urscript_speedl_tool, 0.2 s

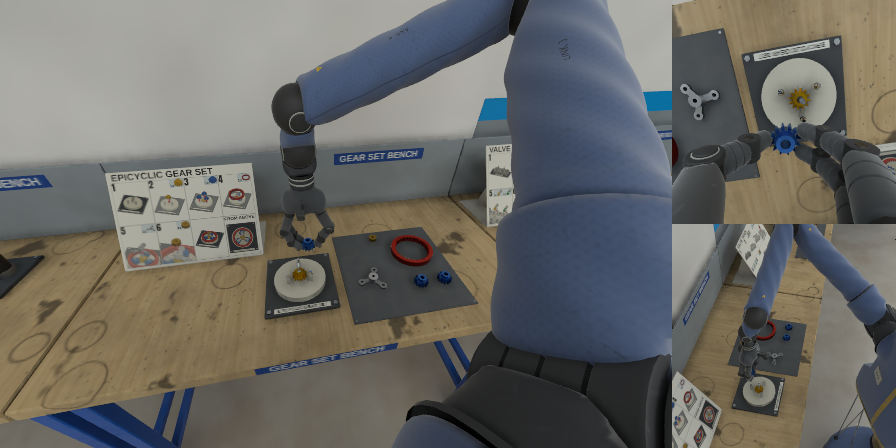R -79 465 537, 2 100 0, -100 2 5, 30, tips 0 -27 176, 15 26 178, -15 25 178. Head -33 37. Camera 588, 0 60 80, 100 0 0

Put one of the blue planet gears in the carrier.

speedl(in_tool([0.054, 0.112, 0.064, 0.01, -0.01, 0.13]), a=5)
rq_move(230)
set_thumb([0.000, 0.000, 0.000])
set_index([0.000, 0.000, 0.000])
set_middle([0.000, 0.000, 0.000])
set_head([0.00, 0.00])
